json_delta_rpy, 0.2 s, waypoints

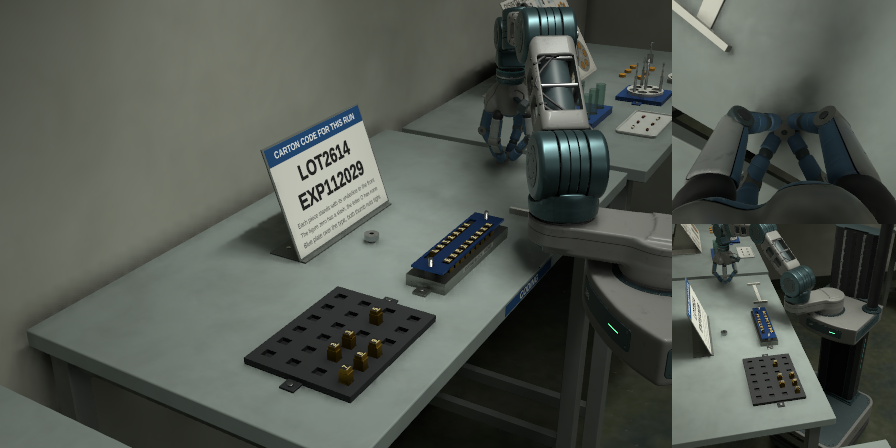R 152 -571 931, 0 0 -100, 71 -70 0, 19, tips 0 -18 156, 19 0 157, 0 20 157, -19 0 157. Base. Camera 706 1186 1604, -9 -90 -42, -99 11 -3

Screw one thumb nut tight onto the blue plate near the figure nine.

{"arm": {"position": {"x": 6.1, "y": 14.9, "z": 28.9}, "grip": 0.03, "thumb": {"thumb_x": 0.0, "thumb_y": 26.9, "thumb_z": -17.2}, "index": {"index_x": -40.4, "index_y": 0.0, "index_z": -31.1}, "middle": {"middle_x": 0.0, "middle_y": -39.3, "middle_z": -29.5}, "ring": {"ring_x": 41.0, "ring_y": 0.0, "ring_z": -31.2}}}
